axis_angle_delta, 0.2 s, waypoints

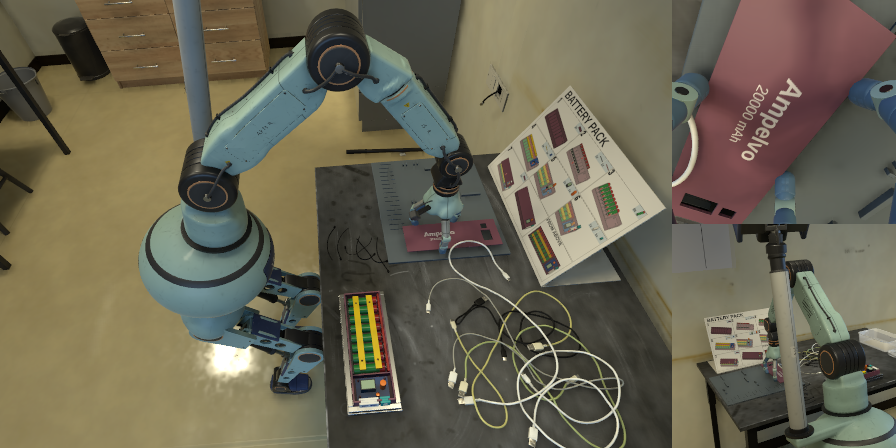R 480 5 26, 1 0 -100, 1 100 0, 104, tips 0 -65 146, 50 29 147, -48 29 147. Base. Camera 213 -659 880, 1 64 -77, 100 -6 -5

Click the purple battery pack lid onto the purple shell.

position: 0.0 0.8 0.5; rotation: -0.14 -0.99 -0.05 0.1; gripper: 8.4; thumb: 0.0 1.2 0.1; index: -0.5 -0.8 0.0; middle: 0.5 -1.0 0.0
base: 0.0 0.0 0.0
